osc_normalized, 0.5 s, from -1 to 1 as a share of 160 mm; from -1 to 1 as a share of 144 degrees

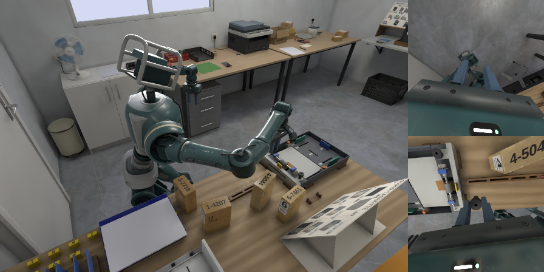R 516 -284 991, -1 0 -100, -93 -37 1, 25. L 298 314 966, 0 1 -100, 76 -65 0, 35. Base. Camera -13 -940 1673, 23 76 -61, 95 -30 -2

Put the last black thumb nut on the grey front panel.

[0.440, 0.667, -0.217, -0.001, -0.002, 0.035, 1.00, 0.000, 0.000, 0.000, 0.000, 0.000, 0.000, 0.36, 0.000, 0.000, 0.000]
